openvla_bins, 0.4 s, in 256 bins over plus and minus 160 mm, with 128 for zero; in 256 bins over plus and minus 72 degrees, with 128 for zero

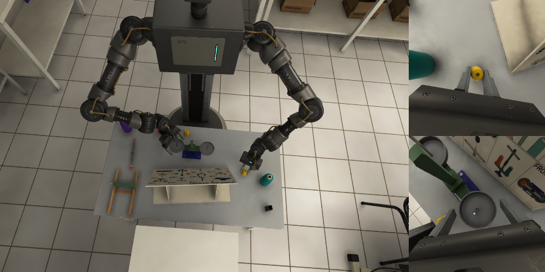R -153 52 1378, 32 58 75, -54 76 -36, 100. L 229 199 1400, -24 69 68, -89 -44 14, 26. Base. Camera 1388, 5 -40 -92

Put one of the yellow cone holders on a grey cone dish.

123 116 116 128 128 128 233 124 118 109 128 130 132 45 128 128 128
